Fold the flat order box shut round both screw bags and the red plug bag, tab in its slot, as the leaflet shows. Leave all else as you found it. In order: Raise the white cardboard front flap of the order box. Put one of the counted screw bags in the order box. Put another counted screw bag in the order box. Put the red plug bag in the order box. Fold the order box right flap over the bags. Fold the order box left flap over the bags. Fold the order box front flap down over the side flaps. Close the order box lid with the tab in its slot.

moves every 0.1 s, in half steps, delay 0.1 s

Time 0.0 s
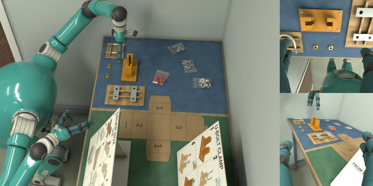C551 R429850494560508579579476443126t500425646i512574647m488574647e351899419 L474844595500600500493500400126t500575645i512426647m488426647e433821646

hold
R500498500 L500496500
R498490500e510500501 L498490500e496488500
R498480500e516496503 L498480500e494478500
R498474500e514488503 L498472500e494472498
R498468500e512478503 L498466500e494466496
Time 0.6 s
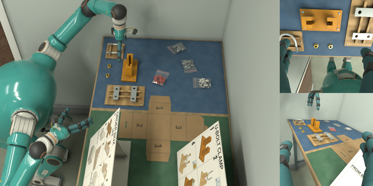C551 R429848494560508579579476443126t500425646i512574647m488574647e353898419 L474842595500600500493500400126t500575645i512426647m488426647e432819646

R500460500e512470503 L498460500e494460496
R500452500500500498500e512462501 L500452500500500498500e494456494
R500446500e516458499 L500448500e493456490
R500452500e512460499 L500454500e493458490
R500464500e506468502 L502464500e494462494
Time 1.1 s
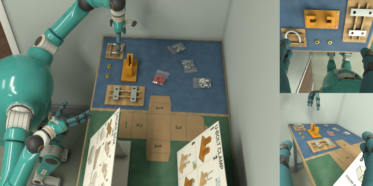C551 R428836495560508580578475443126t500425646i512574647m488574647e357889419 L473829595501600500493500400126t500575645i512426647m488426647e430807644

R500466500e504470502 L502464500e496464496
R500460500e506466502 L500460500e496462494
R500462500e504466502 L500462500e494460496
R500462500e504464502 L500462500e494460496
R500460500e504464502 L500462500e494460496
